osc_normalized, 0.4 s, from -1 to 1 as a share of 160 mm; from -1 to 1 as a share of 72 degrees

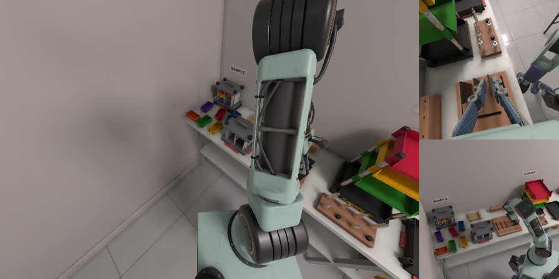R 262 -299 89, -36 -36 -86, -68 73 -2, 18. Base. Camera -4 131 647, 63 -3 -78, -6 -100 0

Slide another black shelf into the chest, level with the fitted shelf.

[0.000, 0.000, -0.036, 0.000, 0.000, 0.000, 0.74, 0.000, 0.000, 0.000]
